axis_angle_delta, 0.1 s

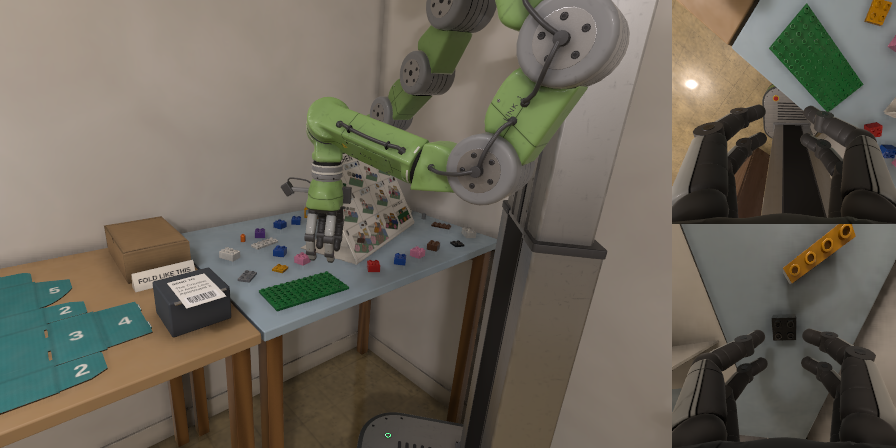R 416 -592 48, 0 0 -100, 89 -46 0, 41, tips 18 -29 146, 18 29 146, -18 29 146, -18 -29 146. L 308 72 144, 0 0 -100, 0 -100 0, 42, tips 18 29 147, 18 -29 147, -18 -29 147, -18 29 147. Base. Camera 145 805 467, 18 -92 -34, -98 -20 3

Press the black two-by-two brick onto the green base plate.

right position: 0.2 0.1 -1.6; rotation: 0.12 -0.59 0.80 0.5; gripper: 4.1; thumb: 0.0 0.0 0.0; index: 0.0 0.0 0.0; middle: 0.0 0.0 0.0; ring: 0.0 0.0 0.0
left position: 0.0 0.0 0.0; rotation: -0.75 -0.67 0.00 0.1; gripper: 4.1; thumb: 0.0 0.0 0.0; index: 0.0 0.0 0.0; middle: 0.0 0.0 0.0; ring: 0.0 0.0 0.0
base: 0.0 0.0 0.0
